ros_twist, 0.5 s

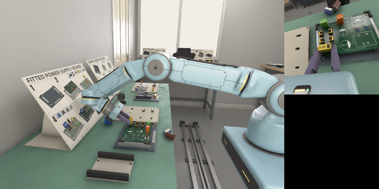R 578 -108 43, -85 0 -53, 1 100 -1, 27. Camera 433 580 383, 12 -95 -29, -99 -13 2

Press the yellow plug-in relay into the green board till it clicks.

twist: {linear: {x: 0.001, y: 0.002, z: 0.026}, angular: {x: -0.01, y: 0.01, z: -0.01}}
gripper: {position: 0.042}
